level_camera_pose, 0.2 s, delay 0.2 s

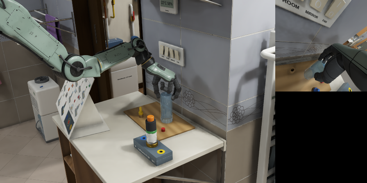R 89 612 1366, 0 100 1, 96 0 -27, 48, tips 20 22 149, 31 88 150, 8 90 150, -13 49 71. Base. Camera 753, -3 39 92, 100 7 0
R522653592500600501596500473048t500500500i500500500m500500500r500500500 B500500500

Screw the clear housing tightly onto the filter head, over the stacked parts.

R522649592500600501596500473034t501516497i499491499m500490498r500502497
